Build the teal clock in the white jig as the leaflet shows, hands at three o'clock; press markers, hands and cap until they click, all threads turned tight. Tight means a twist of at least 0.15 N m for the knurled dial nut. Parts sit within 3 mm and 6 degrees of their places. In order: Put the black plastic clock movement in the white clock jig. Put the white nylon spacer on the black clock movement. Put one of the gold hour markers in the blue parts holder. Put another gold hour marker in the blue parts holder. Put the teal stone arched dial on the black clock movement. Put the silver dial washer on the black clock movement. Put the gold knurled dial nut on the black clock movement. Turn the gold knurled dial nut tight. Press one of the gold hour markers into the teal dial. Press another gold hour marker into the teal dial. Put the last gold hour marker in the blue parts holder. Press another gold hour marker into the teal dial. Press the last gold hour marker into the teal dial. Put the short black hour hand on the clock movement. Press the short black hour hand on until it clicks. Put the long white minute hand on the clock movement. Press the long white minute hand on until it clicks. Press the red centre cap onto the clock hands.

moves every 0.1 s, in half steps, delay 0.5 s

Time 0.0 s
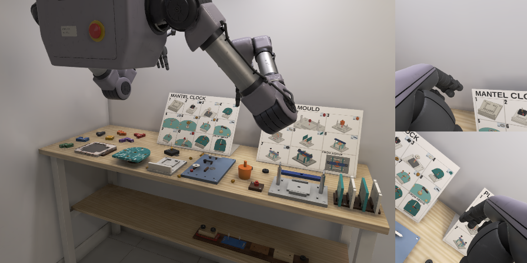C517 R545551522500600500541500591096t515488623i526605624m505606625r484606622l460602603e551542430 L463524600525596511521506402096t515512623i526395624m505394625r484394622l460398603e420542531

hold
R500496500 L500496500
R500484500e500484500 L500484500e500484500
R500468500e498466499 L500468500e500468500
R500456500e500456500 L500456500e500456500
R500448500e504454505 L500448500e501452505
R500450500e504456505 L500450500e502454504
R502456501e502458501 L500458500e500458500
R500460500e500458500 L500460500e500458500
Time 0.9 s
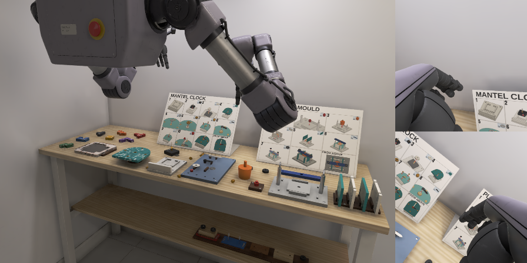C517 R545548522500600500541500591096t515488623i526605624m505606625r484606622l460602603e552539430 L463521600525596511521506402096t515512623i526395624m505394625r484394622l460398603e421539531

R500458500e500458500 L500458500e500458500
R500460500e498460499 L500460500e500458500
R500460500e498460499 L500462500e500460500
R500462500e498460499 L500462500e499460497
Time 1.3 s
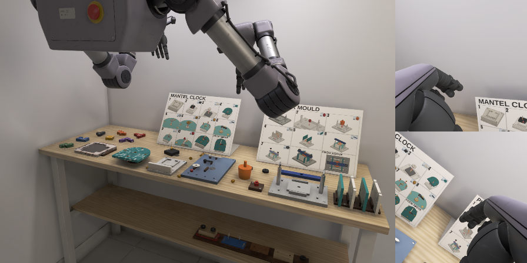C517 R545536522500600500541500591096t515488623i526605624m505606625r484606622l460602603e552529431 L463509600525596511521506402096t515512623i526395624m505394625r484394622l460398603e421529532

R500472500e494464494 L500470500e497466493
R498488499e494480494 Le497482493
L500498500
R500500500
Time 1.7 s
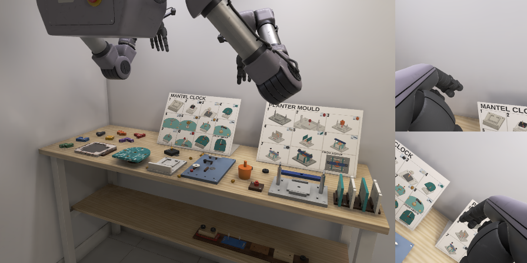C517 R545528522500600500541500591096t515488623i526605624m505606625r484606622l460602603e552520431 L463501600525596511521505402096t515512623i526395624m505394625r484394622l460398603e421520532

hold
hold
hold
L496502502
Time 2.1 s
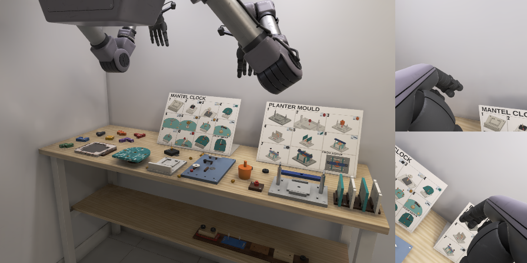C517 R544525522500600500541500591096t515488623i526605624m505606625r484606622l460602603e551516430 L463498600525596511521505402096t515512623i526395624m505394625r484394622l460398603e420516531

L489510507502496501500
L477522514505490503500
L464532521509484508500
L450542526512480512500
L433550530515478514500
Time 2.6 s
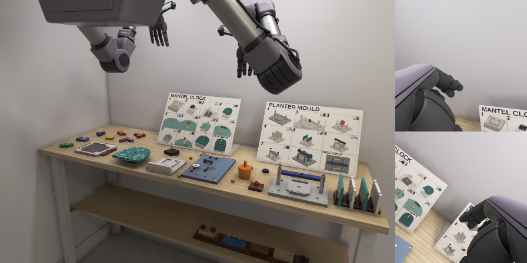C517 R545525522500600500541500591096t515488623i526605624m505606625r484606622l460602603e551516430 L463498600525596511521506402096t515512623i526395624m505394625r484394622l460398603e420515531

L418558532520476517500
L404562528524474522500
L392562524527474528500
L382558518532476533500
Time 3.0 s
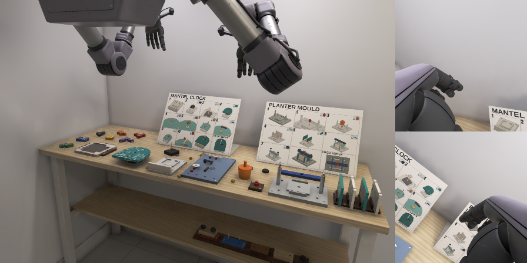C517 R545525522500600500541500591096t515488623i526605624m505606625r484606622l460602603e551516430 L455504605519596519530512406096t515512623i526395624m505394625r484394622l460398603e416520528

L377550510536480538500
L376540500539488544500
L381530489542496551500
L395514481544504555500
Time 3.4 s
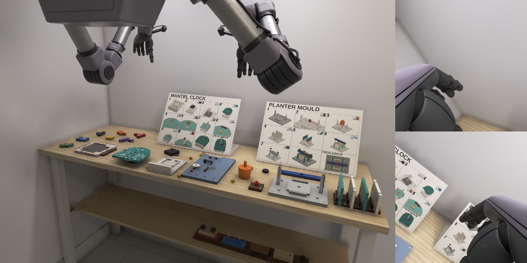C517 R545525522500600500541500591096t515488623i526605624m505606625r484606622l460602603e551516430 L434517612498593536543533416096t515512623i526395624m505394625r484394622l460398603e404528519

L423496477547518554500
L459480475550532549500
L499474471551548540500
L537478469541562529500
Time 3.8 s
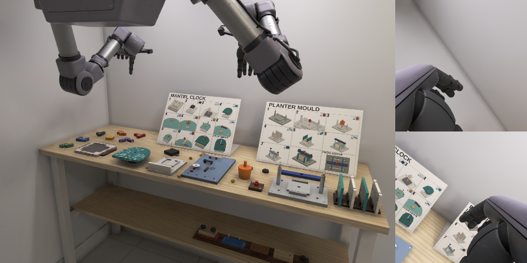C517 R545525522500600500541500591096t515488623i526605624m505606625r484606622l460602603e551516430 L406525613467574559534567434096t515512623i526395624m505394625r484394622l460398603e385535504

L564492464527572521500
L576510459512576514500
L579532454495576513500
L569552451480570514500e472488476
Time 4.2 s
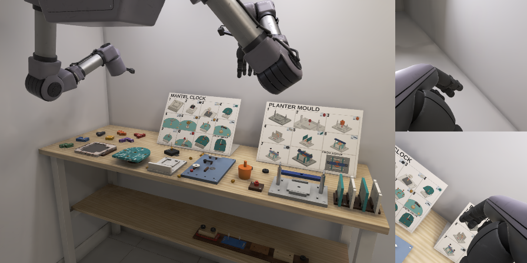C517 R545525522500600500541500591096t515488623i526605624m505606625r484606622l460602603e551516430 L397520609464535587494592461096t515512623i526394624m505394625r484394622l460398603e367535487

L558568446467562513500e479490476
L542584441456552515500
L522588441449540518500
L503594441443530522500
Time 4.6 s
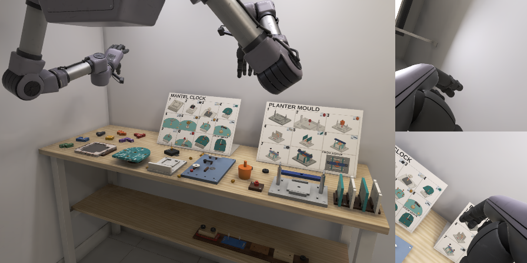C517 R545525522500600500541500591096t515488623i526605624m505606625r484606622l460602603e551516430 L414522601511524597467592481096t515512623i526394624m505394625r484394622l460398603e358532478

L486590445443518522500
L471586447443508524500
L462578451448500525500
L455568454453492523500
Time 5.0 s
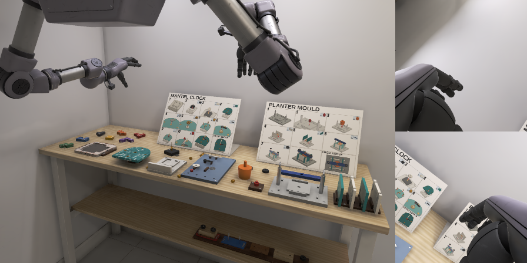C517 R545525522500600500541500591096t515488623i526605624m505606625r484606622l460602603e551516430 L424540587541553574447580472096t515512623i526395624m505394625r484394622l460398603e353530473

L454558461459488522500
L453548465463484520500
L455536473470484519500
L461528476476486516500
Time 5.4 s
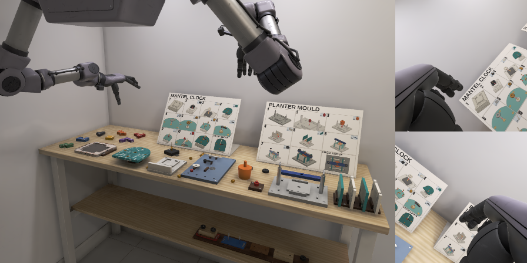C517 R545525522500600500541500591096t515488623i526605624m505606625r484606622l460602603e551516430 L418560574534584542433553448096t515512623i526395624m505394625r484394622l460398603e349527470

L469520481483488513500
L479514488488490509500
L488508493494494506500
hold
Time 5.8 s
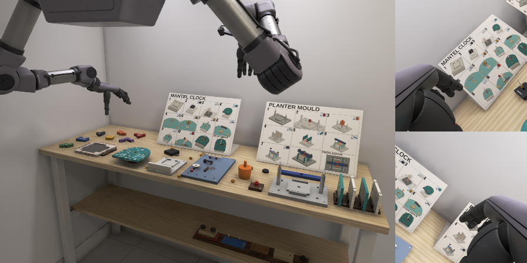C517 R545525522500600500541500591096t515488623i526605624m505606625r484606622l460602603e551516430 L407571566517597519433526430096t515512623i526395624m505394625r484394622l460398603e347526468

hold
hold
R497500501
R492502502502500504500
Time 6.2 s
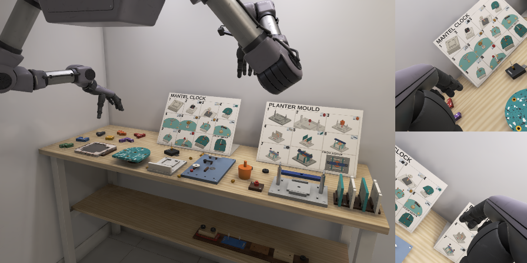C517 R545525522500600500541500591096t515488623i526605624m505606625r484606622l460602603e551516430 L402575563509599511437514423096t515512623i526395624m505394625r484394622l460398603e347525467

R480504507506500513500
R466504510510502522500
R450504514514502532500
R435500515517504541500
R422494516520506552500
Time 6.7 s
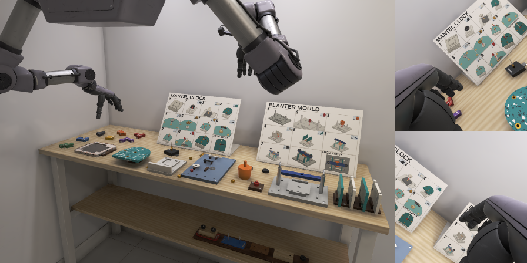C517 R544525522499600501541500591096t515488623i526605624m505606625r484606622l460602603e551516430 L402575563509599511437514423096t515512623i526395624m505394625r484394622l460398603e347525467

R414486516522510565500
R412474515522514576500
R413458513523518591500 L500500500
R424442510519522600500
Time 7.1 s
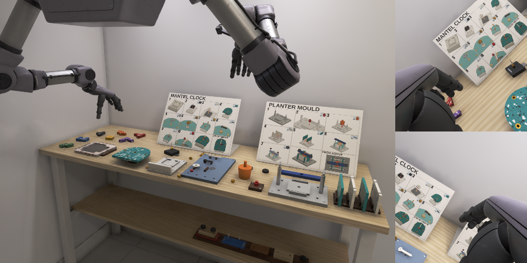C517 R535525525481598509542500591096t515488623i526605624m505606625r484606622l460602603e548518428 L402575563509599511437514423096t515512623i526395624m505394625r484394622l460398603e347525467

R442428507515528611500
R469416505511532626500
R506416501506536637500
R548424498500540647500
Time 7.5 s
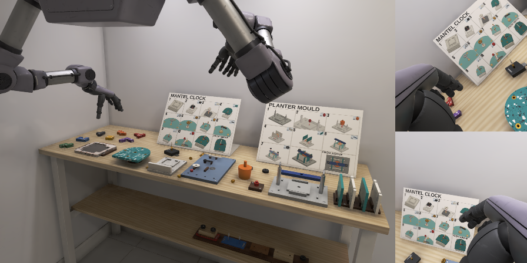C517 R515520529438574526548509587096t515488623i526605624m505606625r484606622l460602603e542522423 L402575563509599511437514423096t515512623i526395624m505394625r484394622l460398603e347525467

R587444494496544654500
R620468486498546655500
R644494474503548651500
R654520464507550644500
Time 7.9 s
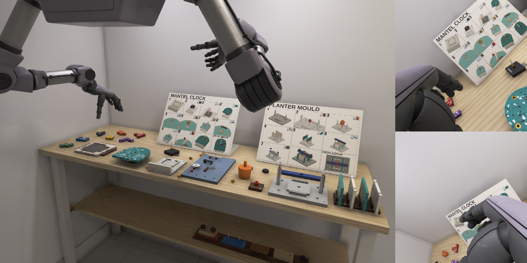C517 R504501531412502547544542579096t515488623i526605624m505606625r484606622l460602603e533526414 L402575563509599511437514423096t515512623i526395624m505394625r484394622l460398603e347525467

R649544454508552633500
R636570444507552623500
R612600439503550616500
R581628439498544613500
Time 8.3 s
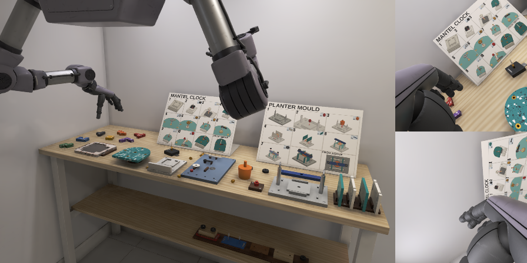C517 R526488530474432568500571571096t515488623i526605624m505606625r484606622l460602603e521528403 L402575563509599511437514423096t515512623i526395624m505394625r484394622l460398603e347525467

R549646441496540615500
R520656447497534617500
R492650458503528616500
R476634469505528613500
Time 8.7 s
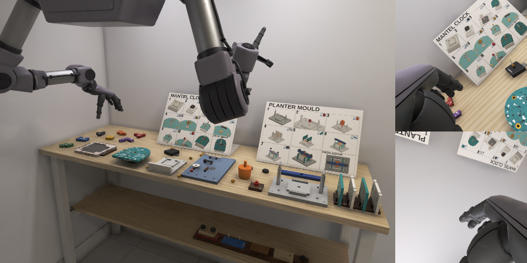C517 R560500519562448558467549580096t515488623i526605624m505606625r484606622l460602603e510529398 L402575563509599511437514423096t515512623i526395624m505394625r484394622l460398603e347525467

R467614478507528605500
R463592485507526593500
R463576485506526583500
R464564486503526576500
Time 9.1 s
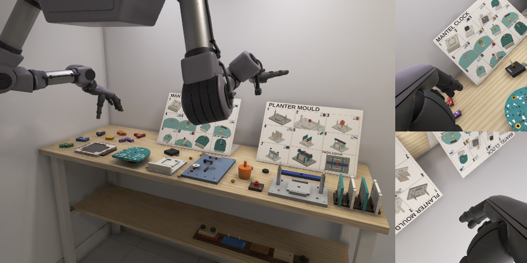C517 R570534507591518537459518590096t515488623i526605624m505606625r484606622l460602603e504528395 L402575563509599511437514423096t515512623i526395624m505394625r484394622l460398603e347525467

R464552486499526567500
R468540488498522557500
R471532490499520548500
R478524489498518538500
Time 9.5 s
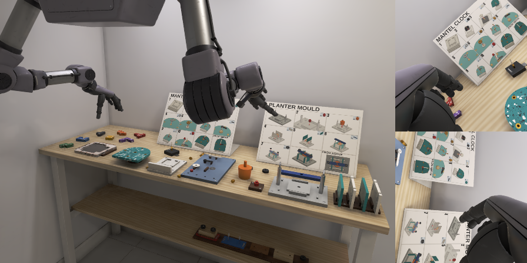C517 R562559502561576525477488596096t515488623i526605624m505606625r484606622l460602603e507527393 L402575563509599511437514423096t515512623i526395624m505394625r484394622l460398603e347525467

R482518491498514531500
R484512495498510522500
R490508497497506512500
R497504498499502506500
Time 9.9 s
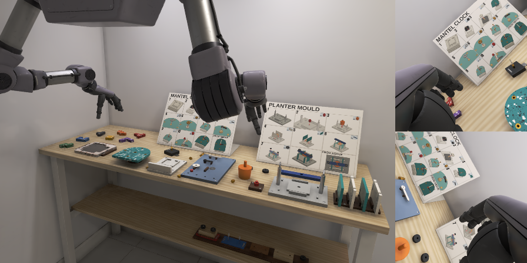C517 R553571499523596517502482598096t515488623i526605624m505606625r484606622l460602603e511526392 L402575563509599511437514423096t515512623i526395624m505394625r484394622l460398603e347525467

R500500500
hold
hold
hold
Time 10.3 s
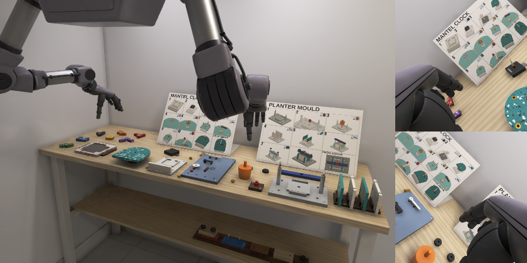C517 R548575497503599514516486598096t515488623i526605624m505606625r484606622l460602603e512525392 L402575563509599511437514423096t515512623i526395624m505394625r484394622l460398603e347525467

Lm500503500
Lm500520498r501513501l501503502
Lm500547483r503539494l505524506
Li500501500m500556459r505561468l512555493
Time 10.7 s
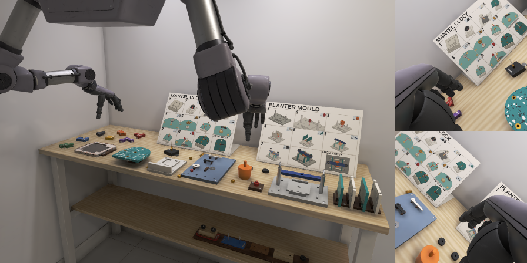C517 R548575497502599514516486598096t515488623i526605624m505606625r484606622l460602603e513525392 L402575563509599511437514423096t515512623i526395624m505394625r484394622l460398603e347525467

Lm500540454r504552451l512560464
Lm500516466r501526452l507538452
Ll502511466
Lr500499490l500500487
Ll500499496
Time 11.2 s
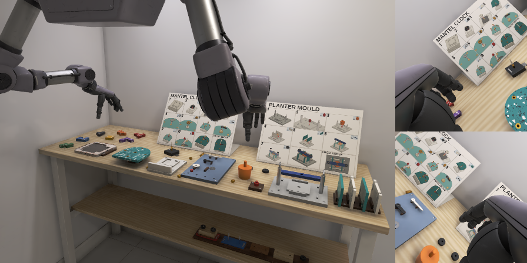C517 R548575497502599514516486598096t515488623i526605624m505606625r484606622l460602603e513525392 L402575563509599511437514423086t515512623i526395624m505429617r486421620l463413609e347525467

Lr500500499l500499497 B501500496
B504501487
B508501476
B513502464
